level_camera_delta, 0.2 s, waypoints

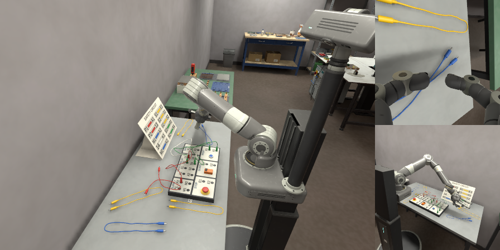R 108 862 1487, -9 79 61, 33 -55 76, 22, tips 0 -24 157, 30 123 158, 0 22 161, -30 119 162. Base. Camera 1844, 1 51 86, 100 -2 0

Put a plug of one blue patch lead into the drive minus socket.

R504505518503513512499t500500500i500503497m500500500r500506494
